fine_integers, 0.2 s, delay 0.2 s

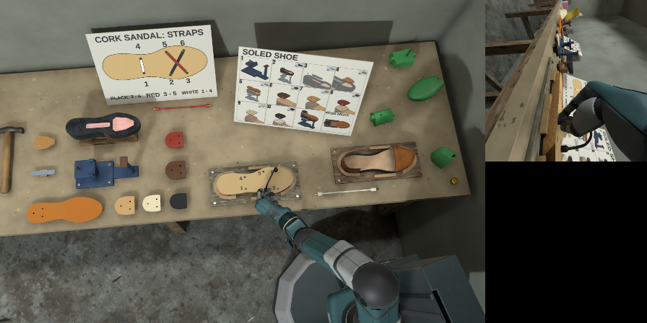R 205 -479 49, -22 -71 -67, 78 -54 31, 0, tips 4 37 123, 17 53 126, 6 44 69. Base. Camera 382 -214 1482, -10 -26 -96, -94 33 0
20498,-47868,4874,22076,9799,-7100,0,380,3724,12302,1671,5280,12594,637,4393,6874,0,0,0

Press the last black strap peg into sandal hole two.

20373,-48042,5243,22187,10248,-7428,971,1489,2715,12439,1551,6739,12612,636,4342,7417,-16,0,-7
